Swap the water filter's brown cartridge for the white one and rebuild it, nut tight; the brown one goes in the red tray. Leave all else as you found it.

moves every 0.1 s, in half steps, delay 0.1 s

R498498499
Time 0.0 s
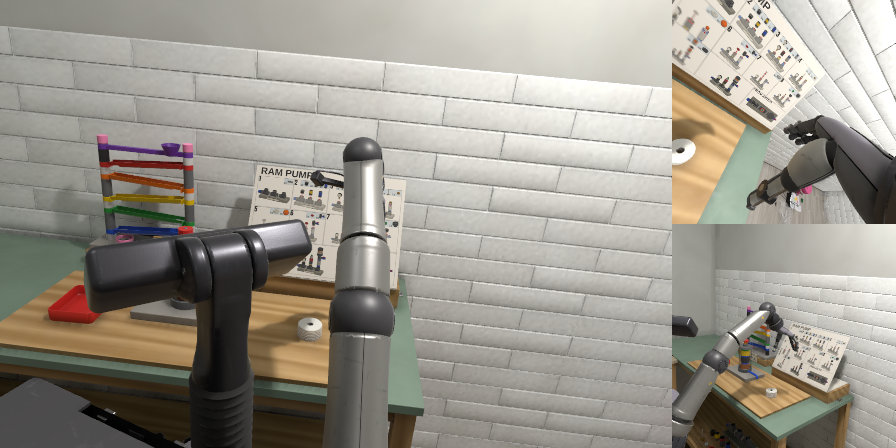C520 R522581460500600500538500593081t513490603i518589604m503590605r489590602e516580377

hold
R498492499e500492500
R500484500e500484500
R500474500e500472500
R498464499e500464500
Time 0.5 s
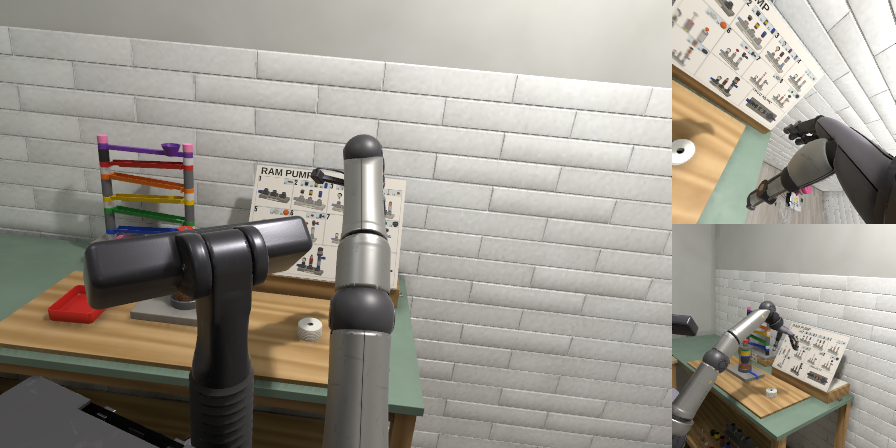C520 R522580460500600500538500593081t513490603i518589604m503590605r489590602e516579377

R498456499e500456500
R498448499e499456504
R500440500e500464517
R497436501e500474529
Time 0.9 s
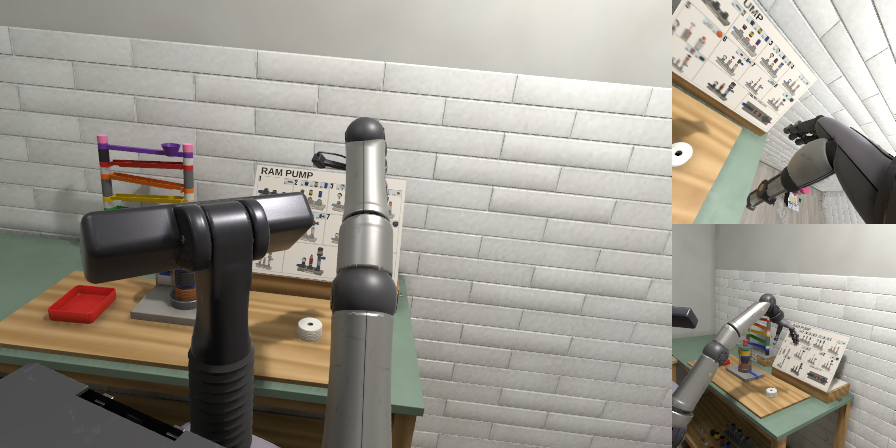C520 R522572460500600500538500593081t513490603i518589604m503590605r489590602e516572377

R497438501e500470524
R497446501e499458509
R498448499e500450500
R498448499e499448497
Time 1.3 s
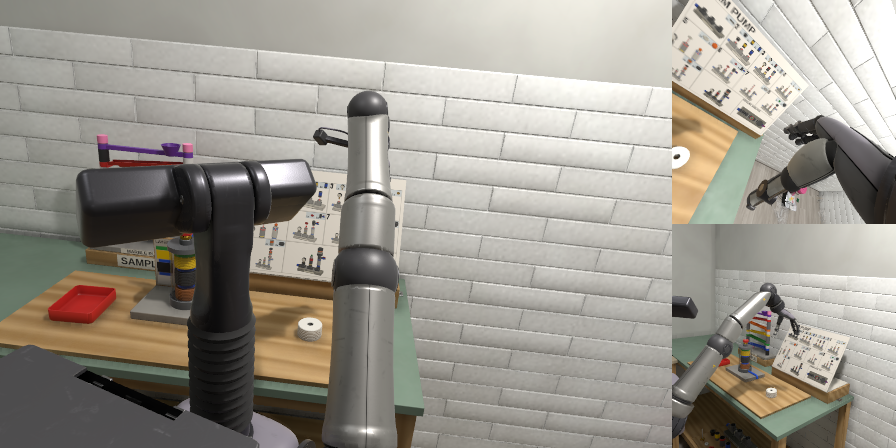C520 R522561460500600500538500593081t513490603i518589604m503590605r489590602e516566381

R500446500e501452503
R500446500e501452503
R500448500e501444496
R498446499e499446497
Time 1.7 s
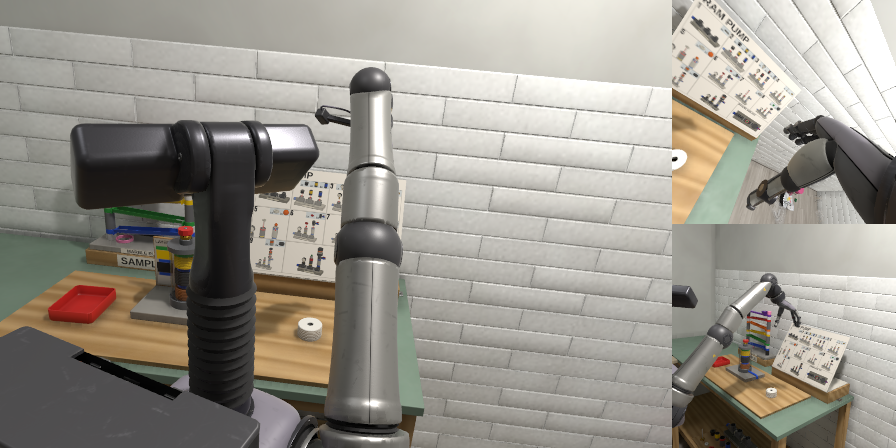C520 R522552460500600500538500593081t513490603i518589604m503590605r489590602e516557381

R498448499e498440492
R498446499e500448500
R498448499e501444496
R498446499e501454506
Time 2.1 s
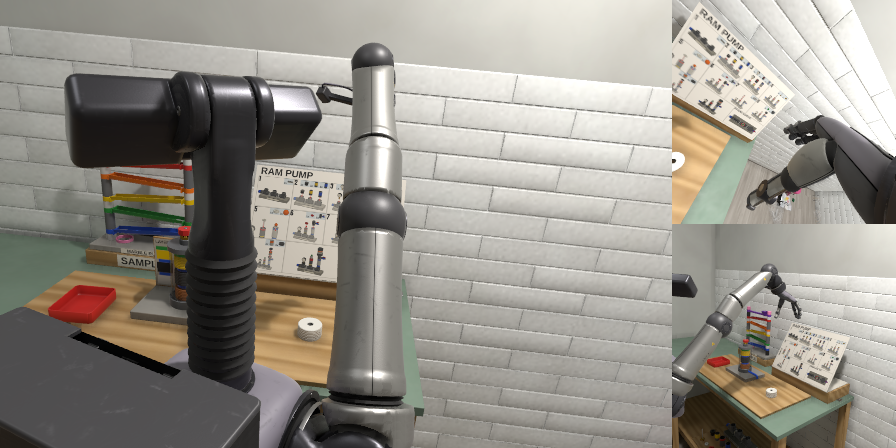C520 R522543460500600500538500593081t513490603i518589604m503590605r489590602e516547380

R498448499e500450500
R498450499e500450500
R498450499e499448497
R498448499e499454504
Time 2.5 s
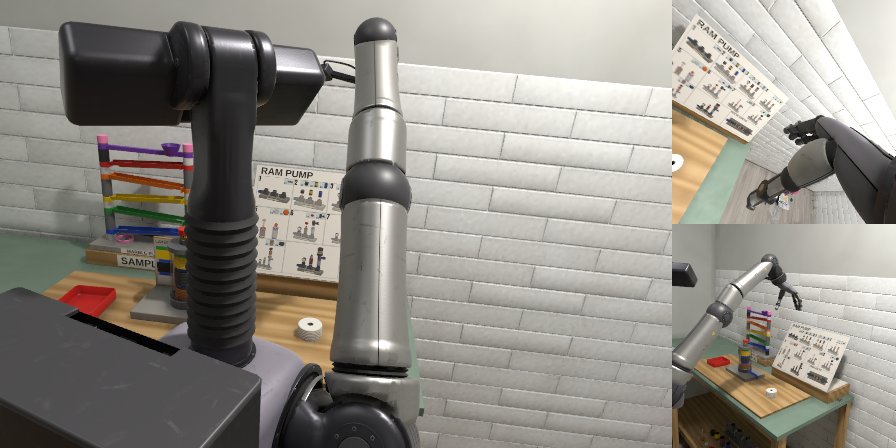C520 R522534460500600500538500593081t513490603i518589604m503590605r489590602e516538381

R498448499e499452502
R500452500e501446496
R500450500e501450498
R498448499e501454503
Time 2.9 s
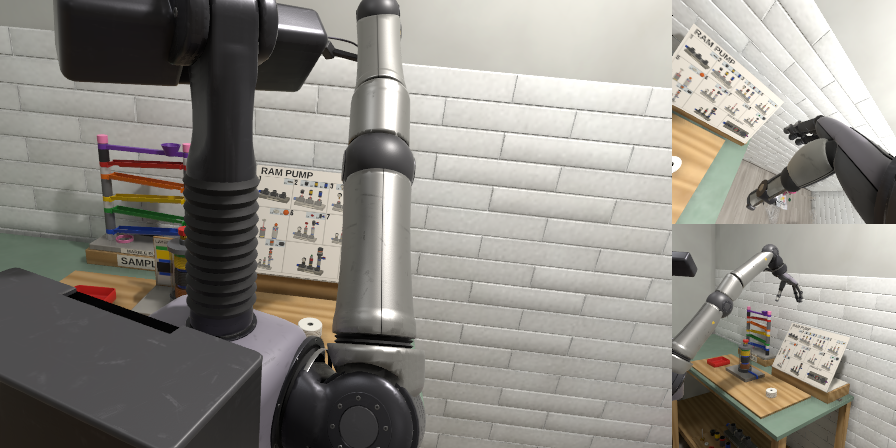C520 R522525460500600500538500593081t513490603i518589604m503590605r489590602e516529381

R498450499e499448497
R497448501e499452502
R498448499e501444496
R498448499e499446497
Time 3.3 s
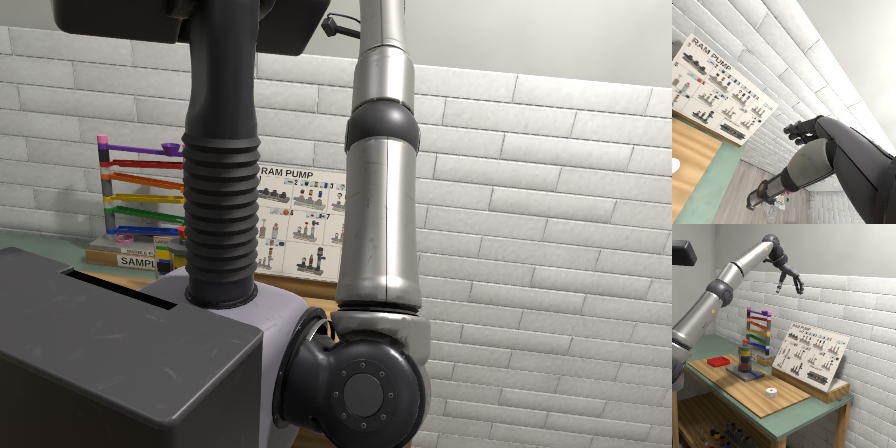C520 R522516460500600500538500593081t513490603i518589604m503590605r489590602e516520380

R498446499e500450500
R498446499e499452504
R498446499e501450503
R498448499e499446497
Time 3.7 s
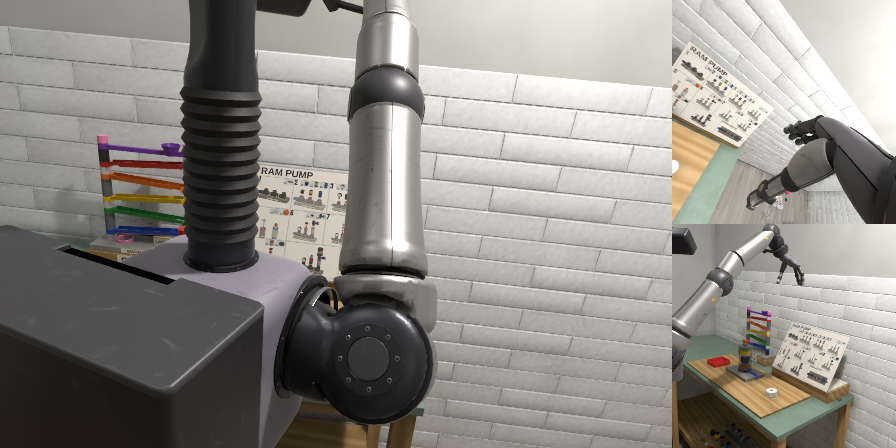C520 R522507460500600500538500593081t513490603i518589604m503590605r489590602e516511381

R498450499e501440488
R498458499e501428474
R498466499e501432474
R498476499e501454481
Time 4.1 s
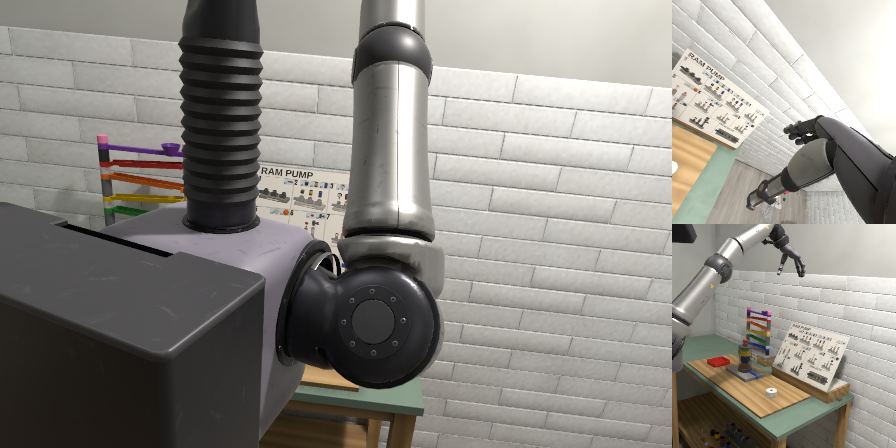C520 R522499461500600500538500593081t513490603i518589604m503590605r489590602e516501379

R498484499e500478493
Re500494500
hold
hold
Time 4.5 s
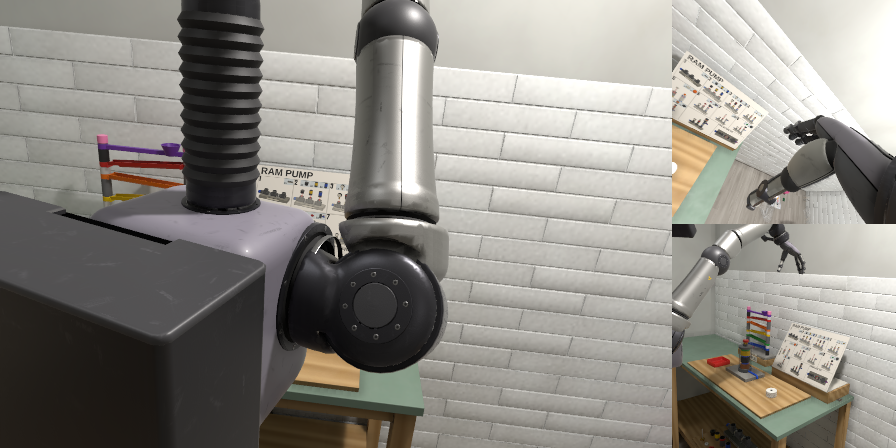C520 R522496461500600500538500593081t513490603i518589604m503590605r489590602e516495377

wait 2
Ri501500500r500493501
Rm501500500r500468497
Ri502500500m502500500r501447475
Rr502455458
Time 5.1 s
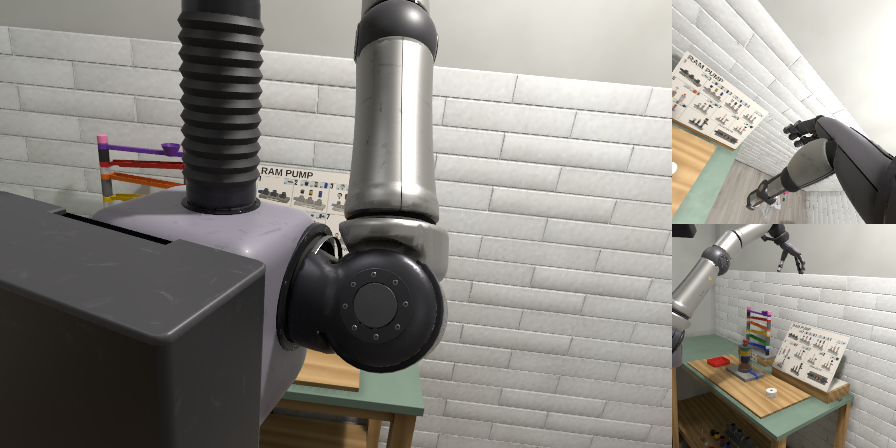C520 R522496461500600500538500593081t513490603i518589604m503590605r489579603e516495377

Rr502477461
Rr501495479
hold
Rr500500495
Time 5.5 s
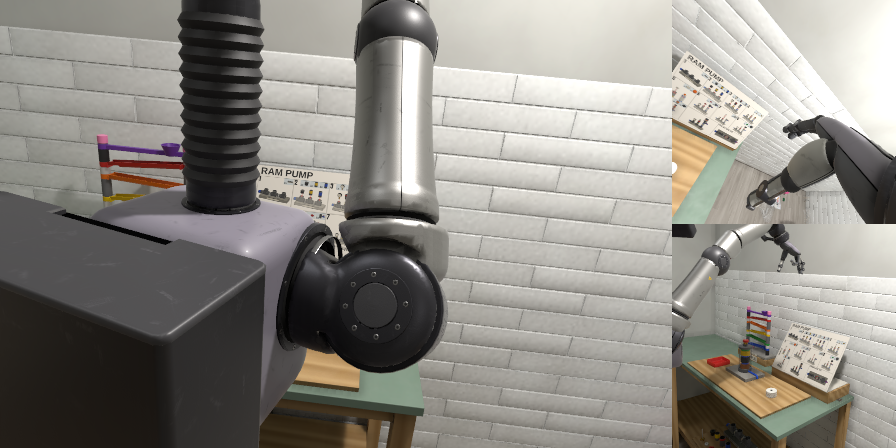C520 R522496461500600500538500593081t513489603i520589604m505590605r492534561e516495377

hold
R499498502503502502500
R497496508508506503500
R496494517514510505500
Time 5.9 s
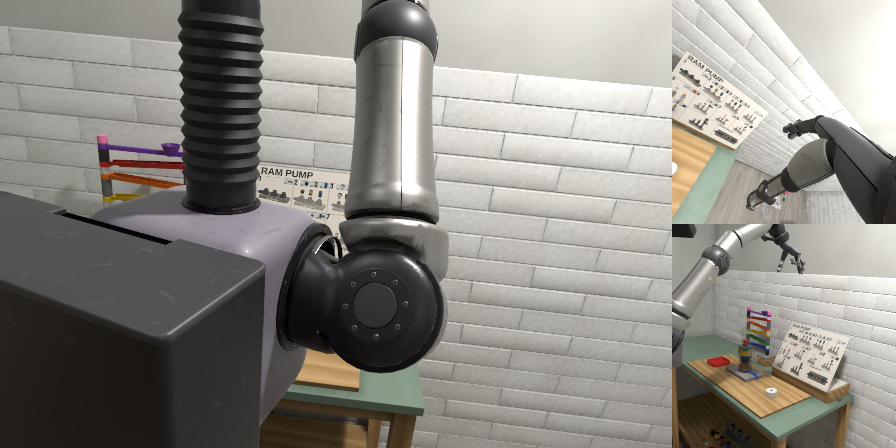C520 R522496461500600500538500592081t513489603i520589604m505590605r492534556e516495377

R493494524520516509500
R491492535527520514500
R490488539534524518500
R491484545539526521500
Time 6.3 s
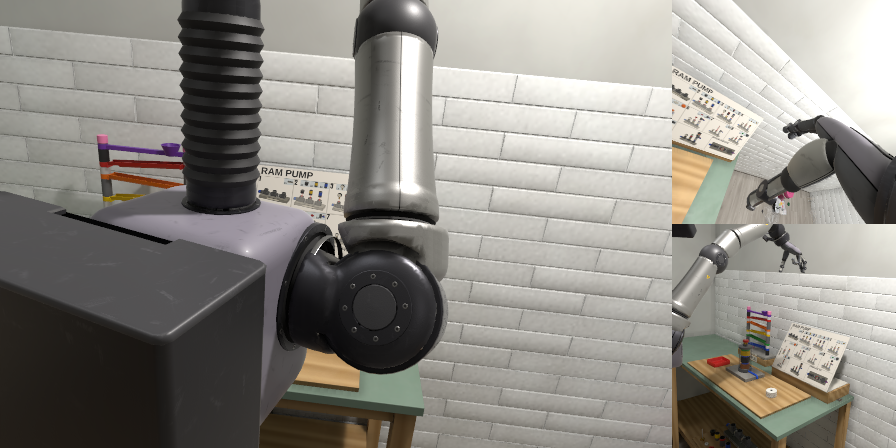C520 R521495465495599511546492588081t513489603i520589604m505590605r492534556e516493375

R492478548545528526500
R492474550551530532500
R493468549556530538500
R497464544562528544500
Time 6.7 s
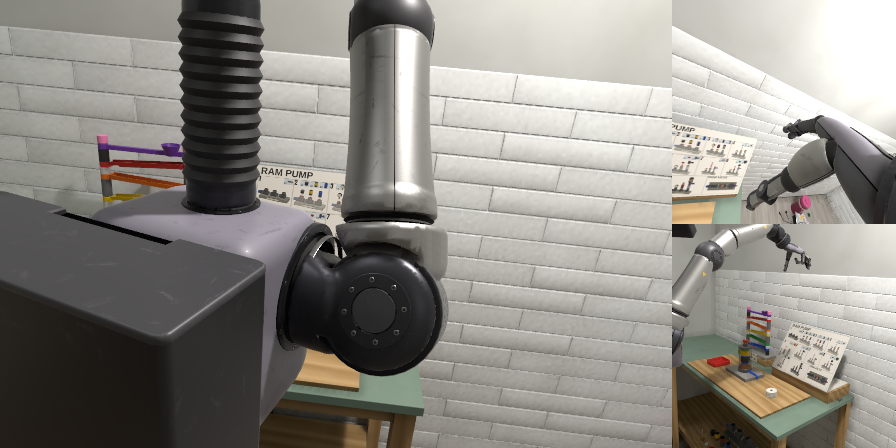C520 R520492474484591538562479575081t513489603i520589604m505590605r492534556e514491372

R503460538564524548500
R510456531567520551500e491484470
R519452522569514552500
R527452511569508552500
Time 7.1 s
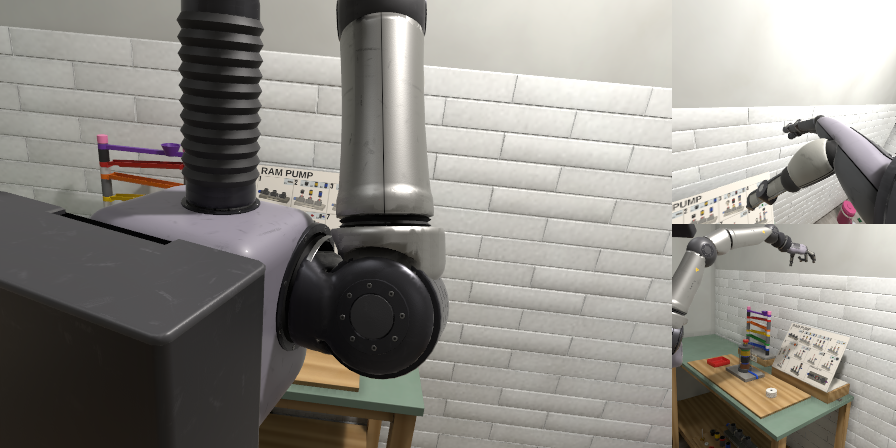C520 R519485483471563571580475555081t513489603i520589604m505590605r492534556e511489367

R537458496566500545500
R551478482558496525500
R566516470540492491500e516486472
R570562468514488459500e523490477
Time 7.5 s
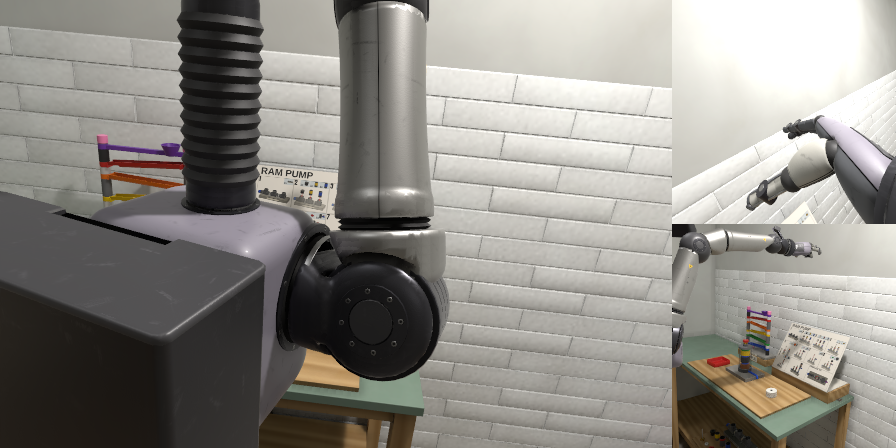C520 R525476484460521589587478544081t513489603i520589604m505590605r492534556e511486362

R560604468490482437500e528492483
R545630465475476430500e531494487
R538652455466472433500e531496490
R545676444454470440500e531500497
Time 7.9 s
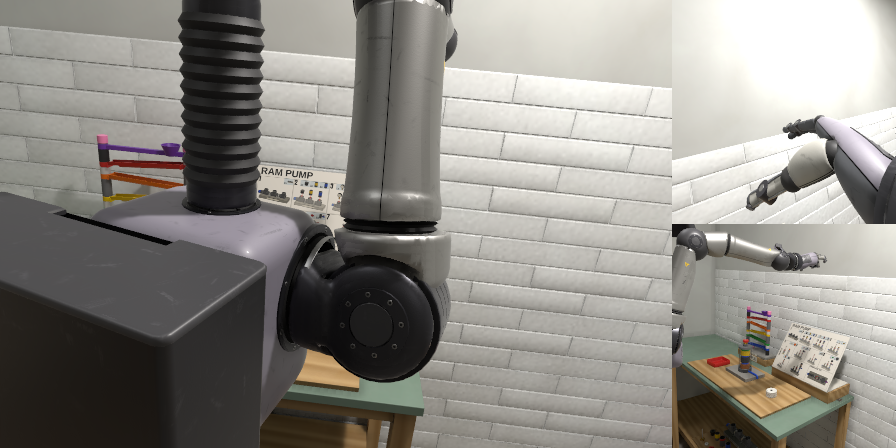C520 R537492478460532586572453551081t513489603i520589604m505590605r492534556e515484359

R582712425440480449500e527506514
R629732406429498459500e519514532
R659722388425516468500e507520546
R662688373429526473500e498524552
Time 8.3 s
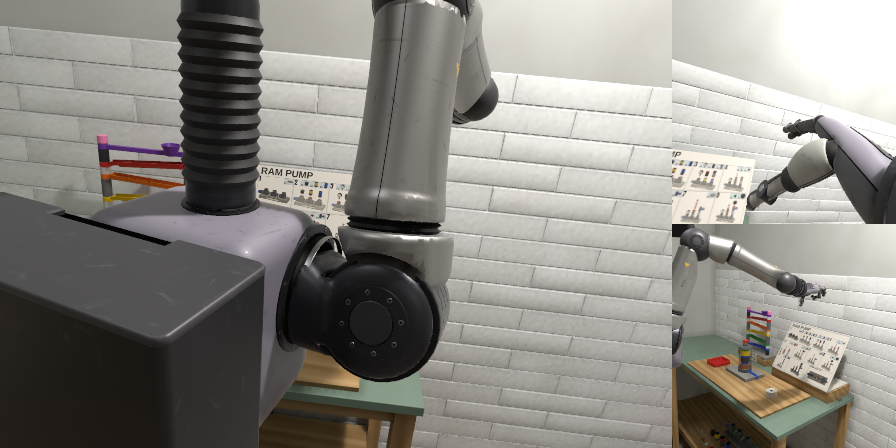C520 R551528466467569564548454575081t513489603i520589604m505590605r492534556e520485361

R647650363435530478500e492526550
R626618358440530481500e490526547
R605590361446530483500e489524541
R584566369452526485500e488522535
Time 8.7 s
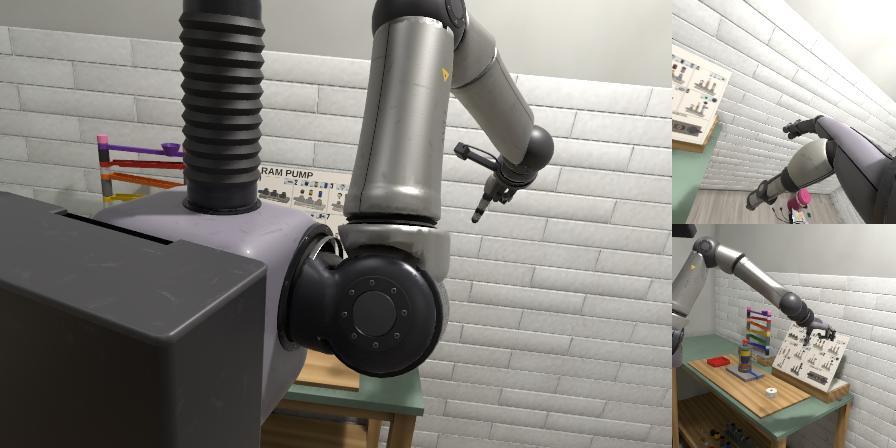C520 R579559441486593534556479580081t513489603i520589604m505590605r492534556e520490369

R568546382460524487500e489520531
R553532398466520489500e491520528
R540520416474516492500e491516523
R527512436480512494500
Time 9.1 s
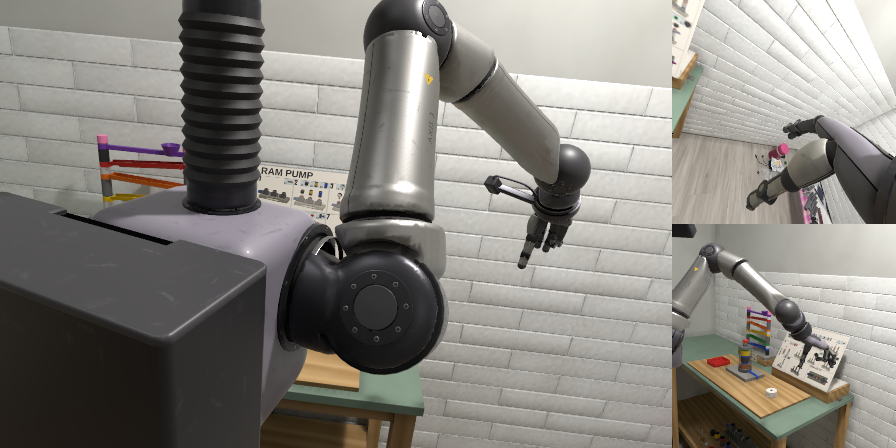C520 R593570419496599510567495574081t513489603i520589604m505590605r492534556e518493374

R516506455486508495500
hold
R501498491497502498500
hold
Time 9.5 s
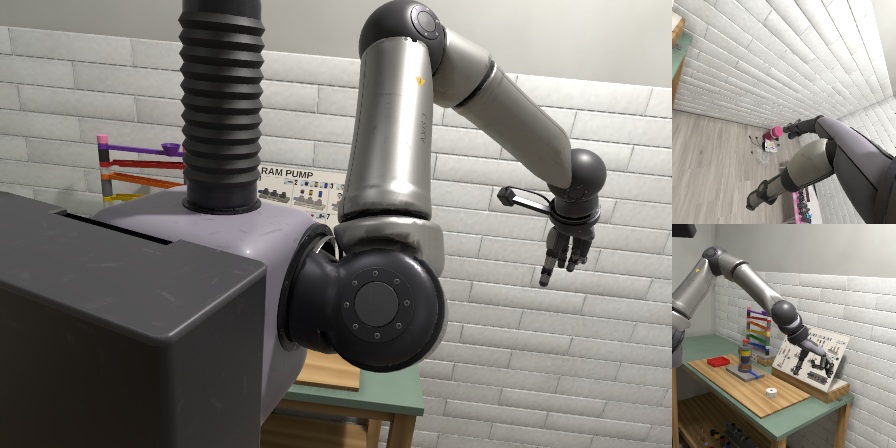C520 R597572409500600501571500571081t513489603i520589604m505590605r492534556e518495377

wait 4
R497498501
hold
hold
R497498501 E494500
E477502
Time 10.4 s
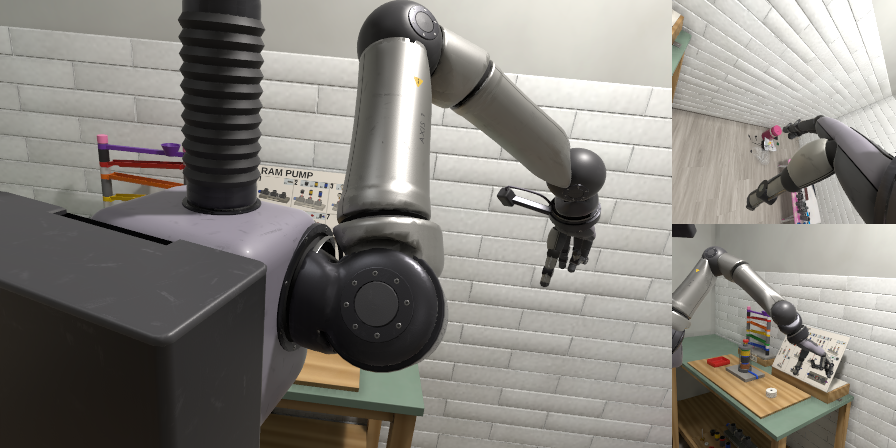C520 R597572409500600500571500571081t513489603i520589604m505590605r492534556e517495377

E449504
E418506
E388509
E364511
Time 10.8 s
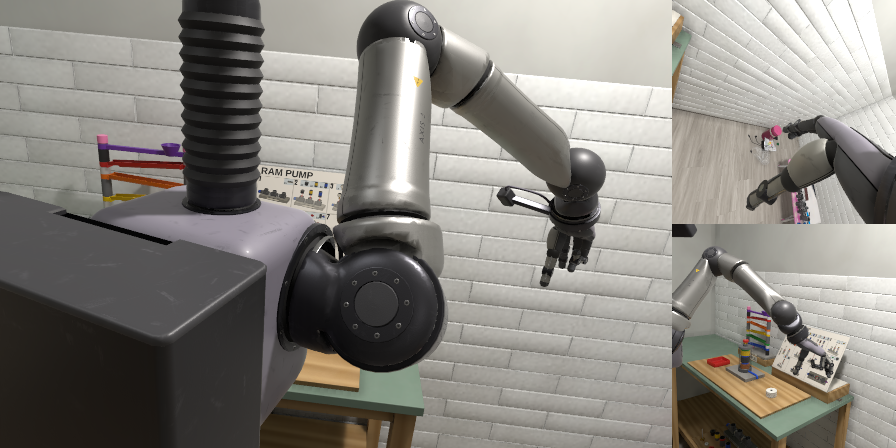C520 R597572409500600500571500571081t513489603i520589604m505590605r492534556e517495377

E346512
E335512
E333513
E339512
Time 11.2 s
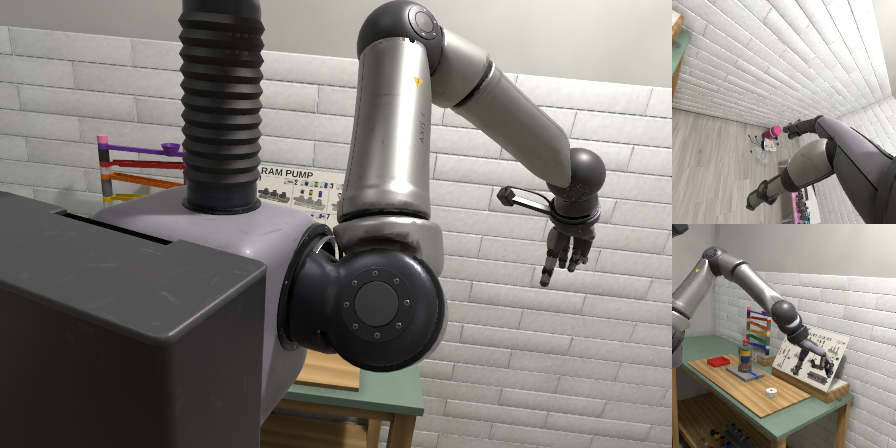C520 R597572409500600500571500571081t513489603i520589604m505590605r492534556e517495377

E353511
R497498499 E375510
E403508
E436505
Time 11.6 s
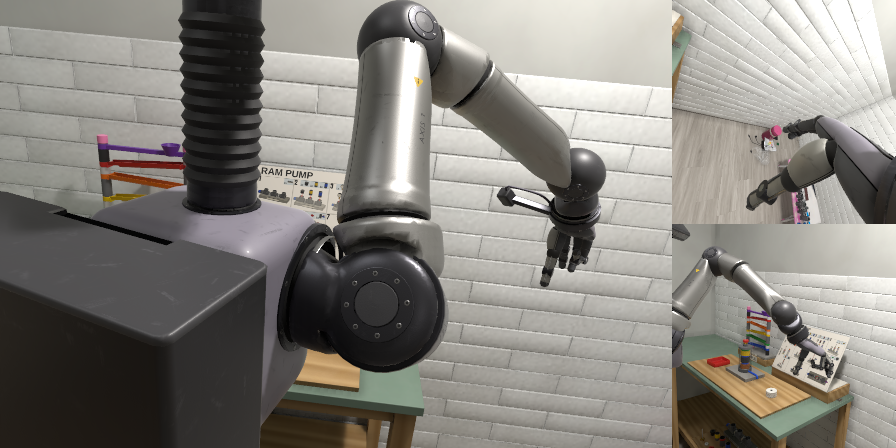C520 R597572409500600500571500571081t513489603i520589604m505590605r492534556e517495377

hold
hold
hold
hold
